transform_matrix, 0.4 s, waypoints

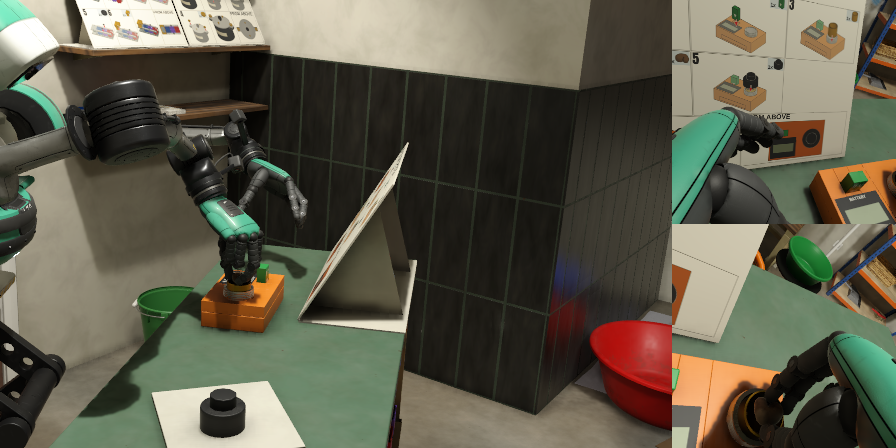R 475 36 91, -1 0 -100, 79 -61 0, 15, tips 16 25 125, 25 56 126, 7 53 125, -10 41 61, -21 40 55. L 523 264 141, -16 -75 -64, -98 21 0, 96, tips 15 12 123, 21 -106 124, 4 -106 125, -13 -107 122, -28 -104 102. Base. Camera 510 -1332 572, 9 96 -27, 100 -8 6
right matrix: 0.609 0.793 -0.006 0.475 0.793 -0.609 -0.002 0.036 -0.005 -0.004 -1.000 0.091; gripper: 0.015; thumb: 0.016 0.025 0.125; index: 0.025 0.056 0.126; middle: 0.007 0.053 0.125; ring: -0.010 0.041 0.061; little: -0.021 0.040 0.055
left matrix: -0.132 -0.978 -0.161 0.523 -0.630 0.208 -0.748 0.264 0.765 0.003 -0.644 0.141; gripper: 0.096; thumb: 0.015 0.012 0.123; index: 0.021 -0.106 0.124; middle: 0.004 -0.106 0.125; ring: -0.013 -0.107 0.122; little: -0.028 -0.104 0.102
base: 0.000 0.000 0.000

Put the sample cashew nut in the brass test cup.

right matrix: 0.609 0.793 -0.006 0.476 0.793 -0.609 -0.002 0.035 -0.005 -0.004 -1.000 0.091; gripper: 0.017; thumb: 0.014 0.023 0.125; index: 0.025 0.057 0.126; middle: 0.007 0.055 0.125; little: -0.022 0.040 0.055
left matrix: -0.132 -0.978 -0.161 0.523 -0.631 0.208 -0.748 0.264 0.765 0.003 -0.644 0.141
